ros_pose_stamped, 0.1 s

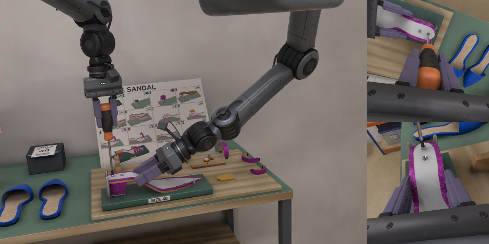R 411 41 78, 55 70 -45, 79 -61 0, 54. L 455 97 244, 0 1 -100, 47 88 1, 30. Base. Camera -415 716 504, 67 -70 -25, -74 -67 -7
right_pose: {position: {x: 0.4109, y: 0.0409, z: 0.0779}, orientation: {x: -0.765, y: -0.375, z: -0.471, w: 0.228}}
right_gripper: {position: 0.0545}
left_pose: {position: {x: 0.4555, y: 0.0973, z: 0.2443}, orientation: {x: -0.242, y: -0.970, z: -0.004, w: 0.002}}
left_gripper: {position: 0.0298}
base: {forward: 0.0000, left: 0.0000, turn_left: 0.000}

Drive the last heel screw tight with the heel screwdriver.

right_pose: {position: {x: 0.4109, y: 0.0409, z: 0.0780}, orientation: {x: -0.765, y: -0.375, z: -0.471, w: 0.229}}
right_gripper: {position: 0.0498}
left_pose: {position: {x: 0.4555, y: 0.0973, z: 0.2393}, orientation: {x: -0.259, y: -0.966, z: -0.004, w: 0.002}}
left_gripper: {position: 0.0220}
base: {forward: 0.0000, left: 0.0001, turn_left: 0.000}
